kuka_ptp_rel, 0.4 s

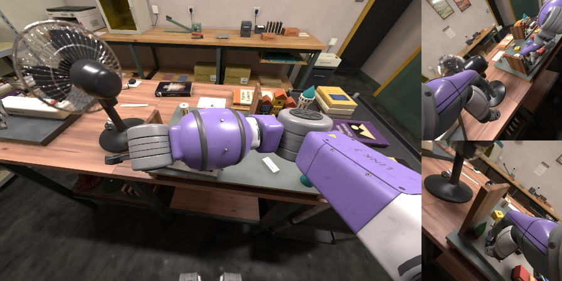R joints 92 4 -88 112 35 -103 97, 398 124 88, 3 2 -100, 100 5 3, 11, tips 15 33 124, 24 58 126, 6 59 125, -10 42 56. L joints 116 106 -69 112 112 -80 -20, 331 431 283, 0 0 -100, -87 49 0, 29, tips 15 -24 124, 24 -68 125, 6 -70 125, -10 -40 66. Torso joints 478. Base. Head 0 49. Camera 141 0 465, 66 0 -75, 0 -100 0

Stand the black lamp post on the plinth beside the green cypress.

R: PTP_REL {A1 -0.52, A2 0.14, A3 -0.52, A4 -0.24, A5 -0.67, A6 0.52, A7 0.04}
R: GRIP(0.0)
L: GRIP(29.4)
